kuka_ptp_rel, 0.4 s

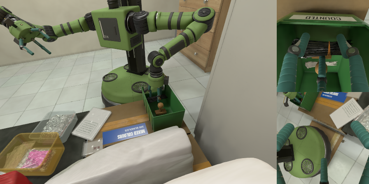R joints 80 38 -51 84 -61 90 -44, 493 -75 655, -13 76 -63, 99 13 -4, 102. L joints 75 104 -106 138 -111 67 -68, 238 381 342, 0 0 -100, -97 26 0, 56. Torso joints 226. Camera 740 648 834, -62 -48 -62, -55 83 -10

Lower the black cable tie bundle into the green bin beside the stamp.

L: PTP_REL {A1 -3.42, A2 -4.29, A3 -3.65, A4 -3.60, A5 -5.24, A6 -5.61, A7 3.62}
L: GRIP(46.2)
